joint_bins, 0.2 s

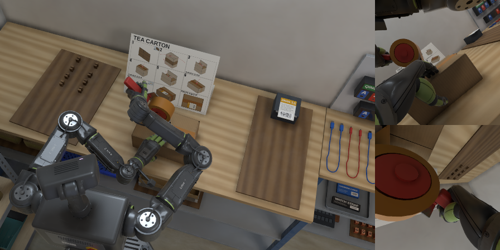R joints 87 25 -59 105 -136 84 101, 595 -72 285, 98 -19 -5, 9 66 -75, 0, tips 0 51 116, 19 31 78, 5 41 79, -9 28 77, -19 28 76. L joints 93 -4 -104 115 12 -93 105, 412 -172 89, 57 -23 -79, -72 31 -62, 75, tips 15 -3 125, 21 -91 126, 4 -94 126, -12 -90 121, -27 -93 108. Torso joints 302. Base. Camera -348 -345 1582, 52 5 -85, 20 -98 7

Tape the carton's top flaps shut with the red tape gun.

132 111 119 115 122 133 126 0 128 128 128 128 128 128 128 128 128 128 128 128 128 128 128 128 128 128 128 128 128 128 158 128 128 128 128 128 128 129 129 127 128 127 128 128 128 128 128 128 128 128
